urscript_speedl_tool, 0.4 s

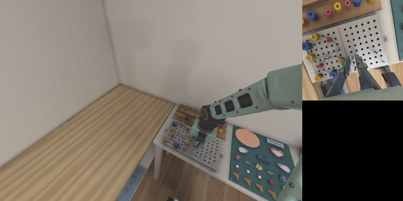R 242 602 318, 5 100 9, 86 0 -51, 20. Base. Camera 647, 0 66 75, 100 0 0

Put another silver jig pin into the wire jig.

speedl(in_tool([0.001, 0.000, -0.017, 0.00, 0.00, 0.00]), a=5)
rq_move(219)
set_base([0.000, 0.000, 0.000])
